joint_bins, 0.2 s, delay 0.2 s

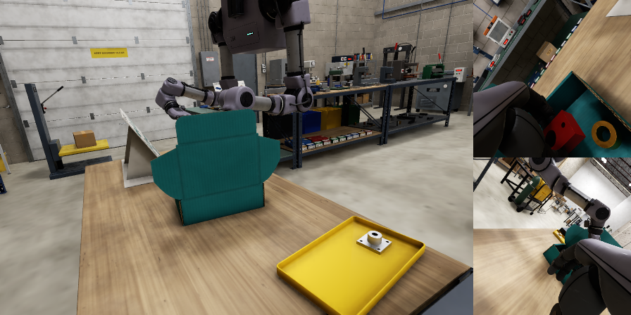R joints -6 -3 116 53 -108 -88, 328 -94 144, 8 30 -95, -25 93 27, 65, tips 15 7 125, 24 87 126, 5 87 126, -14 87 121, -37 88 109. L joints -12 -1 114 -3 -63 -18, 412 289 117, 5 23 -97, -97 23 0, 34, tips 15 -21 124, 23 -70 125, 5 -70 125, -13 -70 121, -32 -65 109. Torso joints 597. Base. Camera 749 940 378, -51 -80 -30, -83 55 -7

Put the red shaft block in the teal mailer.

128 128 128 128 128 128 172 128 128 128 128 128 128 128 128 128 128 128 128 128 128 128 134 127 110 126 139 128 51 128 128 128 128 128 128 128 128 128 128 128 128 128 128 128 128 128 128 128
